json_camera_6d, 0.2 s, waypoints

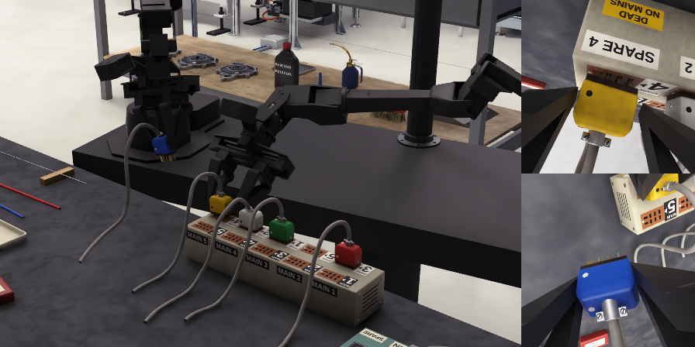R -154 -48 1386, 6 100 4, 72 -1 -69, 33. L -59 47 1375, -49 81 -32, 78 24 -58, 45. Camera 678, -1 -92 -40
{"right": {"position": [-0.154, -0.048, 1.386], "rotation": [0.691, -0.065, 0.720, 0.721, -0.014, -0.693], "gripper": 0.033}, "left": {"position": [-0.059, 0.047, 1.375], "rotation": [0.389, 0.536, 0.750, 0.779, 0.243, -0.578], "gripper": 0.045}}

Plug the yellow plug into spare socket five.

{"right": {"position": [-0.153, -0.048, 1.386], "rotation": [0.687, -0.061, 0.724, 0.725, -0.011, -0.689], "gripper": 0.023}, "left": {"position": [-0.061, 0.046, 1.375], "rotation": [0.389, 0.537, 0.749, 0.779, 0.243, -0.578], "gripper": 0.028}}
